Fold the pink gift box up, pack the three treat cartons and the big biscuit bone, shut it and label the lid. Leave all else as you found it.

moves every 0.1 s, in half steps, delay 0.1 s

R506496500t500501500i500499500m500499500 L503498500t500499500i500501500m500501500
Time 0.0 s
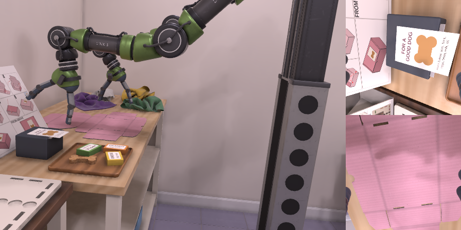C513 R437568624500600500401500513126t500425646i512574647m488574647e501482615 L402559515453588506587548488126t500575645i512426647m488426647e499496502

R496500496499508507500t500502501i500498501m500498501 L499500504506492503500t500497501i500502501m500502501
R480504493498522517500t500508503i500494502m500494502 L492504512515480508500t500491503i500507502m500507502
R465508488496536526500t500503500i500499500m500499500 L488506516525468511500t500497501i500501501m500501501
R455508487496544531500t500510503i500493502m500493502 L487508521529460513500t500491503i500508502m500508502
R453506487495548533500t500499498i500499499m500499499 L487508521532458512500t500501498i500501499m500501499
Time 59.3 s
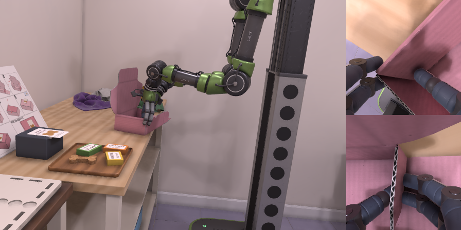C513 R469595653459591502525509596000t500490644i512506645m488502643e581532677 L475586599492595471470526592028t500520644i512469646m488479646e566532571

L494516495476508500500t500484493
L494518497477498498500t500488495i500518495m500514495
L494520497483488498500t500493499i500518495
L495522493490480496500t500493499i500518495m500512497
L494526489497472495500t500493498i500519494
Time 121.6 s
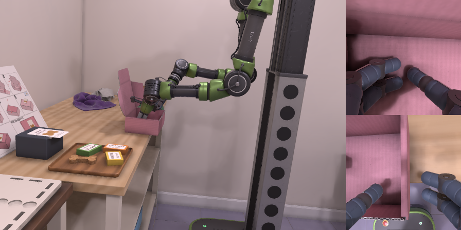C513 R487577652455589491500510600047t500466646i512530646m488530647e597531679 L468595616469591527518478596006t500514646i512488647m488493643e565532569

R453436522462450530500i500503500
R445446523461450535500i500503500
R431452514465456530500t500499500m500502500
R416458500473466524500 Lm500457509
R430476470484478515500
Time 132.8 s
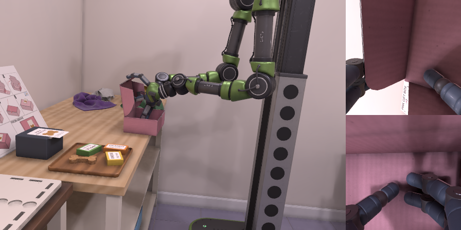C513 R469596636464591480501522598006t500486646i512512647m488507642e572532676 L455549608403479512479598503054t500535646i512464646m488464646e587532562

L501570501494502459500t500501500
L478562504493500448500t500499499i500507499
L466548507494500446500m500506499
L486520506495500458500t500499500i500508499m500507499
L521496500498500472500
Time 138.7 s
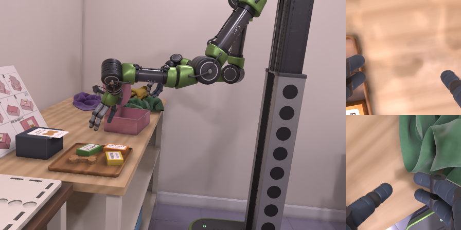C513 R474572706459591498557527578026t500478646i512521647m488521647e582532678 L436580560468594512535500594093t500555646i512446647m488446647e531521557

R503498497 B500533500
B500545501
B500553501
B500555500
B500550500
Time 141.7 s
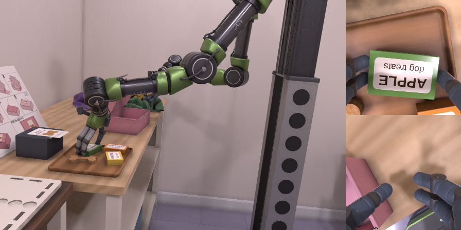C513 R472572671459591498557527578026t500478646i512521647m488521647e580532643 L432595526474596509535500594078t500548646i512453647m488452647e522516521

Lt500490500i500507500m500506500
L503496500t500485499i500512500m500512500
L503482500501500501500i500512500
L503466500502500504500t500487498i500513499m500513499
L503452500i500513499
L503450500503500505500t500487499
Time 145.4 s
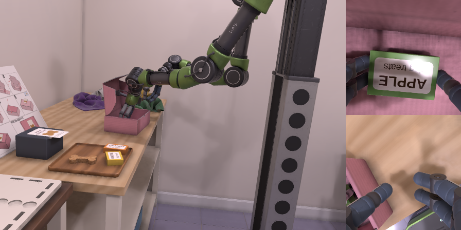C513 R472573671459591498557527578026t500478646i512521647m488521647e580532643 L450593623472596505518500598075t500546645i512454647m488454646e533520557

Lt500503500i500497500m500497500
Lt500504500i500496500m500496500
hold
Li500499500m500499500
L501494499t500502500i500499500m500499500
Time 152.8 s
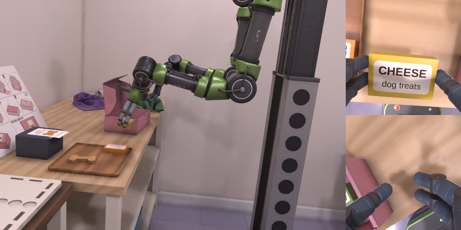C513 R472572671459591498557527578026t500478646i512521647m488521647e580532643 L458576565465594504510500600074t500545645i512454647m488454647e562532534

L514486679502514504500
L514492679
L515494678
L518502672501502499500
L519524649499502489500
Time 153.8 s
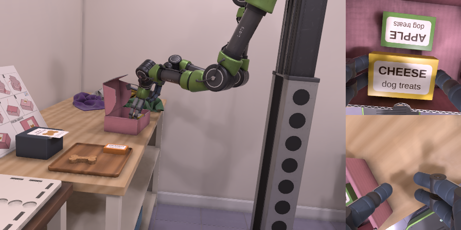C513 R472572671459591498557527578026t500478646i512521647m488521647e580532643 L463586620477597504518500598074t500545645i512454647m488454647e545526551

L500548500t500496500i500503500m500503500
Lt500501500i500499500m500499500
Lt500502500i500498500m500498500
Lt500503500i500497500m500497500
Lt500504500i500496500m500496500
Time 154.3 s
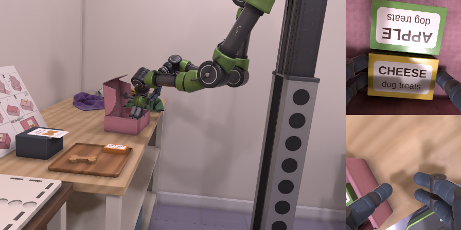C513 R472572671459591498557527578026t500478646i512521647m488521647e580532643 L462594620483598504518500598079t500547645i512452647m488451647e540524554

hold
Lt500503500i500499500m500499500
L500494497t500502500
L503472497500500503500
L505446497500500508500
L512416492502500518500
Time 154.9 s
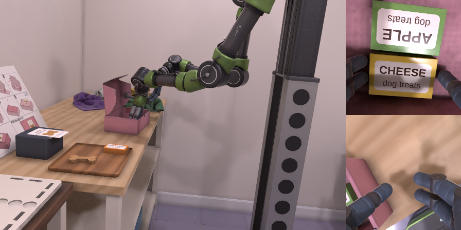C513 R472572671459591498557527578026t500478646i512521647m488521647e580532643 L462593620482598504518500598086t500551645i512449647m488449647e540524554

L517398481504500525500t500502500i500499500m500499500
L510402444506500529500
L499418402504500528500t500501500
L488448363504500520500
L484472338
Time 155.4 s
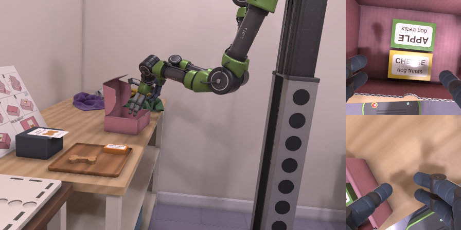C513 R472572671459591498557527578026t500478646i512521647m488521647e580532643 L463576614467594506518500598088t500553645i512448647m488448647e551529547

L487490327
L488500322t500499500
L489506326497498497500t500495500i500503500m500503500
L490510332497496495500t500496500
L492514347497494492500
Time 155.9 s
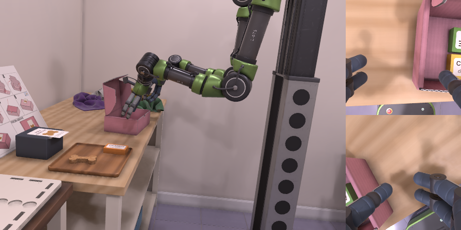C513 R472572671459591498557527578026t500478646i512521647m488521647e580532643 L460573581463593508518499598086t500552645i512448647m488448647e560531536

L491516363498492490500t500493500i500506500m500506500
L493518376497492489500t500496500i500505500m500505500
L492518383497492489500t500495500i500505500m500505500
L494518384497494489500t500499500i500501500m500501500
L494518387497494489500t500495500i500503500m500503500
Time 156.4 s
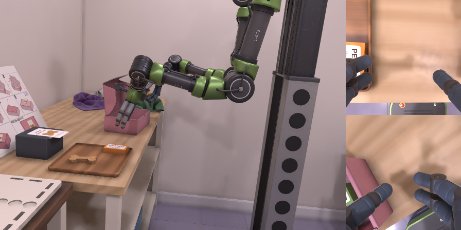C513 R472572671459591498557527578026t500478646i512521647m488521647e580532643 L458576554469595505514499599073t500545645i512455647m488455647e559531533

L494516395498494490500t500497500i500503500m500503500
L495514410498494490500t500496500
L497508438t500492500i500507500m500507500
Lt500498500i500502500m500502500
L501500487t500502500i500501500m500502500
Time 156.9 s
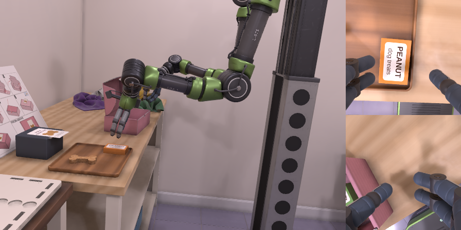C513 R472572671459591498557527578026t500478646i512521647m488521647e580532643 L456579534475597503510499599063t500539645i512459647m488459647e553530529

Lt500504500
hold
hold
L499518499503500497500
L497536497505502491500
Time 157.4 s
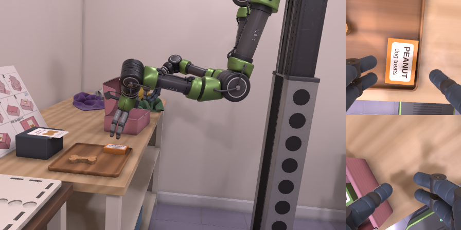C513 R472572671459591498557527578026t500478646i512521647m488521647e580532643 L456580533476597503510500600063t500541645i512460647m488461647e553530529

L496554496508502488500
L494560497508502488500
L496558499505502491500
L499552499
L501536499
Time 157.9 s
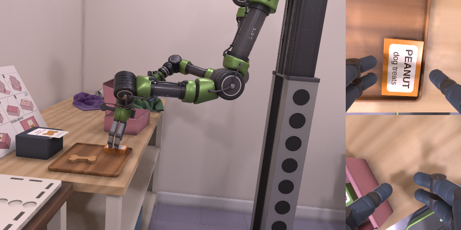C513 R472572671459591498557527578026t500478646i512521647m488521647e580532643 L455590532483598507511495599063t500541645i512460647m488461647e548529527

hold
hold
Lt500496500i500504500m500504500
Lt500490500i500510500m500505500
Lt500495500i500506500m500505500
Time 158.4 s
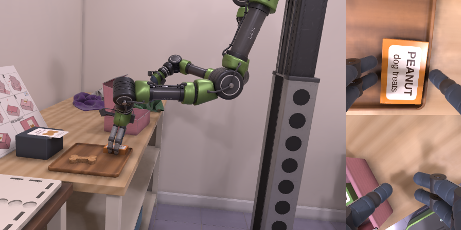C513 R472572671459591498557527578026t500478646i512521647m488521647e580532643 L455594532483598507511495599060t500539645i512462647m488462647e547528527

Lt500495500i500505500m500505500
Lt500499500i500501500m500505500
Lm500501500
Lt500495499i500504499m500503499
Lt500489498i500508499m500506499
L501496501t500486497i500511498m500509498
L500482500500500503500m500509498
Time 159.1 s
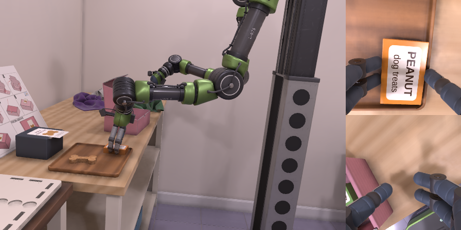C513 R472572671459591498557527578026t500478646i512521647m488521647e580532643 L455594532483598507511495599048t500533645i512467646m488467646e547528527

L501466499t500487497i500512498m500511498
L501452499500500506500
L504450498500500506500
L503462500
L503478500
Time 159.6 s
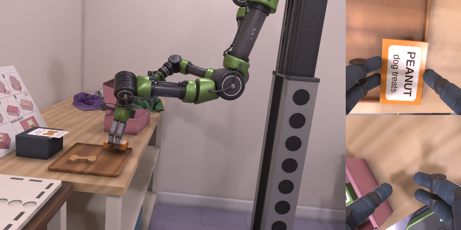C513 R472572671459591498557527578026t500478646i512521647m488521647e580532643 L455588532481598507511495599047t500532645i512468647m488468646e548529527

hold
hold
hold
L504490525500500503500
L509482553499502507500
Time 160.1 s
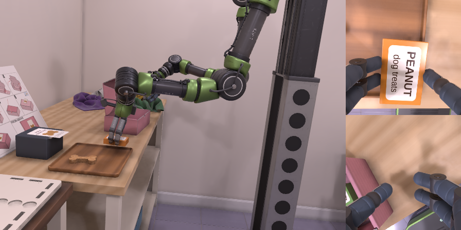C513 R472572671459591498557527578026t500478646i512521647m488521647e580532643 L455585532480598507511495599047t500532645i512468647m488468646e549529527

L512472594499504513500
L517466625498506517500
L519458649498506520500
L520456663498508520500
L520458672500508518500
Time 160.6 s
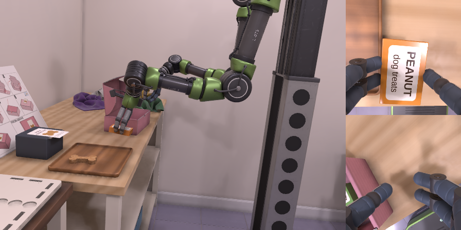C513 R472572671459591498557527578026t500478646i512521647m488521647e580532643 L457580553471596506514498599047t500532645i512468647m488468646e556531532

L521462675499506516500
L519472679501504511500
L519482679
L517490682502502504500
L515496678
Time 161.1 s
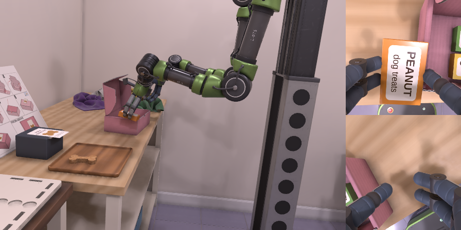C513 R472572671459591498557527578026t500478646i512521647m488521647e580532643 L460574587464593506517500598047t500532645i512468647m488468646e559531537

L509512667503502494500
L499526647505502486500
L479548610504504474500
L463562577505504467500
L461568540503502470500
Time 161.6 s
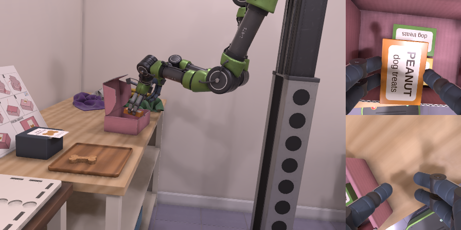C513 R472572671459591498557527578026t500478646i512521647m488521647e580532643 L460579617471595508519498598047t500532645i512468647m488468646e548528548

L471562517502500477500t500491498i500509498m500508499
L486542504t500497500i500503500m500503500
Lt500501500i500499500m500499500
Lt500502500i500498500m500498500
Lt500503500i500497500m500497500
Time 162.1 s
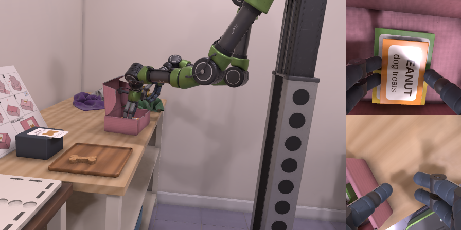C513 R472572671459591498557527578026t500478646i512521647m488521647e580532643 L456588621483598508519495598050t500533645i512467647m488467647e536521555

L501500499i500497500m500497500
Lt500502500i500498500
Lt500502500m500499500
L503494497t500502500i500499500m500499500
L508474497502500504500t500502500
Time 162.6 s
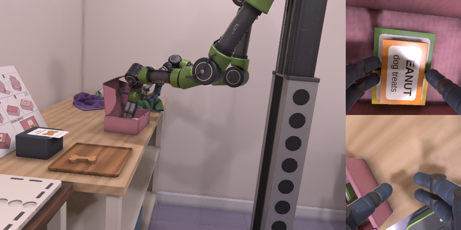C513 R472572671459591498557527578026t500478646i512521647m488521647e580532643 L456589621483598508519495598055t500536645i512464647m488464647e535521555

L518448492501500511500t500502500i500498500m500499500
L537424477500500524500m500499500
L550412453498498536500i500499500
L543426410497498533500
L527448371497498524500
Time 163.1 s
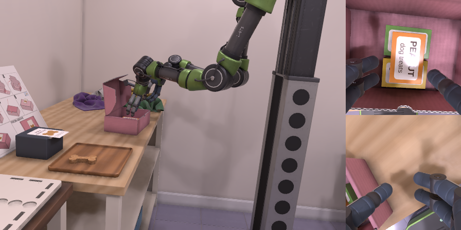C513 R472572671459591498557527578026t500478646i512521647m488521647e580532643 L461577617471595508519497598059t500538645i512462647m488463647e545526550

L507472340498498514500
L494488325
L485498320499498501500
L479504320499496499500
L471508323498492493500t500496500i500503500m500503500
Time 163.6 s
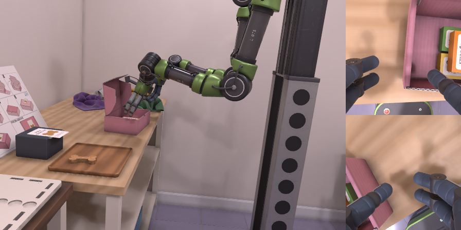C513 R472572671459591498557527578026t500478646i512521647m488521647e580532643 L461572586463593508518499598059t500538645i512462647m488463647e559531538

L461510325498488490500t500497500
L451514327498486487500t500497500
L443516327498484487500t500493499i500506499m500506499
L441518329499482486500t500499500i500501500m500501500
L440518330499482486500t500496500i500504500m500504500
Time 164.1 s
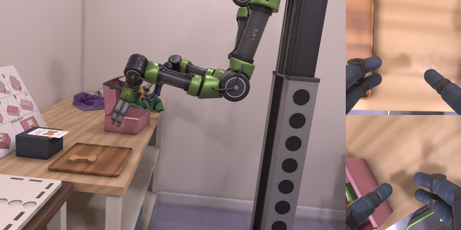C513 R472572671459591498557527578026t500478646i512521647m488521647e580532643 L452575552469595505510499599048t500533645i512467646m488467646e555531533

L440516330498482487500
L441516332496482486500i500502500m500502500
L445516337496482486500t500493499i500505499m500505499
L448514346498484487500t500496500i500505500m500505500
L456512369498486490500
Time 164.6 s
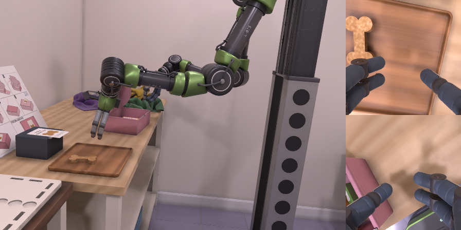C513 R472572671459591498557527578026t500478646i512521647m488521647e580532643 L440579520478598501498499600040t500528645i512471646m488471646e538525524

L465508396500488492500t500499500i500501500m500501500
L478504435t500494499i500504499m500504499
Lt500499500i500501500m500501500
L499498489t500496499i500504499m500504499
Lt500503501i500500501m500499501
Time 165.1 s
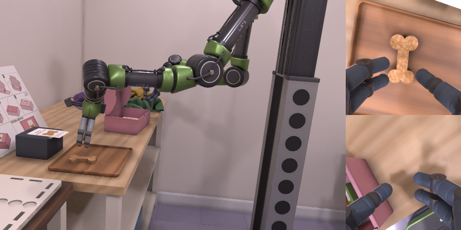C513 R472572671459591498557527578026t500478646i512521647m488521647e580532643 L434581503482598500492499600031t500524644i512475646m488475646e526518515

hold
hold
L499518501498500496500
L497536500500500492500
L494554500499500489500
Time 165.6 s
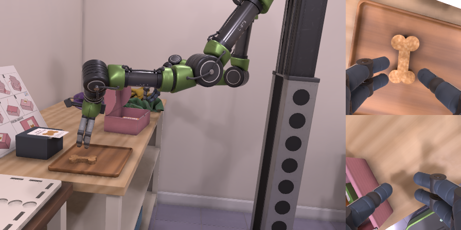C513 R472572671459591498557527578026t500478646i512521647m488521647e580532643 L434582503483599499491500600034t500526645i512475647m488475647e526517515

L493560499499500489500
L497560500
L500552500
L503536500
hold
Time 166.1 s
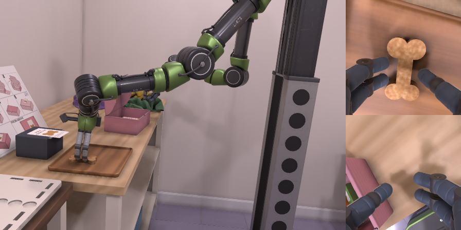C513 R472572671459591498557527578026t500478646i512521647m488521647e580532643 L432594503489599499492500600034t500526645i512475647m488475647e518512513

hold
Lt500496500i500505500m500504500
Lt500492500i500508500m500508500
Lt500496499i500503499m500503499
Lt500493498i500506498m500506498
